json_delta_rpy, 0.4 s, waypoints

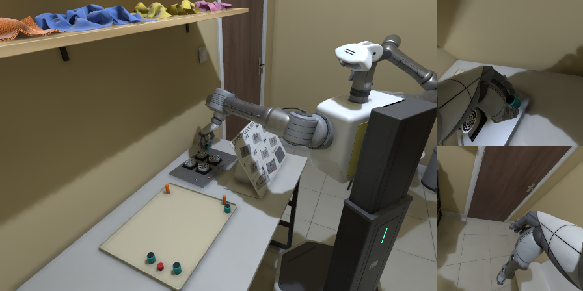R 427 -523 362, 0 0 -100, 100 0 0, 104, tips 9 -10 133, 25 112 135, 7 113 135, -11 113 131. L 743 315 41, 0 0 -100, -2 -100 0, 32, tips 15 -27 134, 26 -75 136, 7 -75 135, -11 -45 69. Base. Camera -539 856 819, 78 -38 -49, -46 -89 -5

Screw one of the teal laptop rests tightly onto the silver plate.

{"right": {"position": {"x": -0.2, "y": 0.4, "z": 0.3}}, "left": {"position": {"x": -0.9, "y": -1.8, "z": 0.0}, "rotation": {"roll": 0.1, "pitch": 0.4, "yaw": 18.1}, "thumb": {"thumb_x": 0.0, "thumb_y": -0.4, "thumb_z": 0.2}, "index": {"index_x": 0.0, "index_y": 0.6, "index_z": 0.0}, "middle": {"middle_x": 0.0, "middle_y": -0.1, "middle_z": 0.0}, "ring": {"ring_x": 0.0, "ring_y": 1.2, "ring_z": 1.8}}, "base": {"forward": 0.0, "left": -0.3, "turn_left": 0.0}}
